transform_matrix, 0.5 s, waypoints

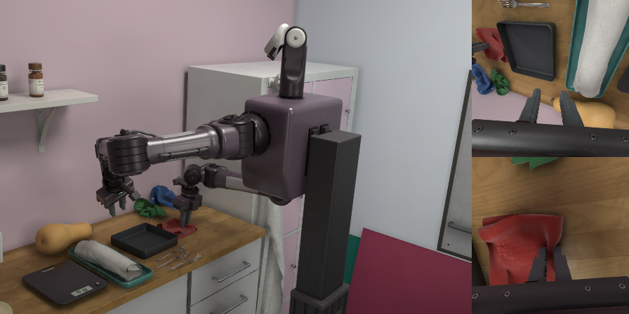R 543 -73 895, 12 7 -99, -3 -100 -7, 10. L 498 280 1065, 37 -37 -85, 8 93 -37, 29. Base. Camera -760 1257 1708, 60 -75 -27, -77 -64 6
right matrix: 0.992 -0.034 0.120 0.543 -0.043 -0.997 0.067 -0.073 0.117 -0.071 -0.991 0.895; gripper: 0.010
left matrix: -0.927 0.078 0.368 0.498 -0.068 0.928 -0.368 0.280 -0.370 -0.365 -0.854 1.065; gripper: 0.029
base: 0.000 0.000 0.000

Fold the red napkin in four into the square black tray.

right matrix: 0.992 -0.032 0.120 0.543 -0.040 -0.997 0.068 -0.068 0.118 -0.072 -0.990 0.895; gripper: 0.006
left matrix: -0.927 0.078 0.368 0.498 -0.067 0.927 -0.368 0.280 -0.370 -0.366 -0.854 1.065
base: 0.000 0.000 -0.001
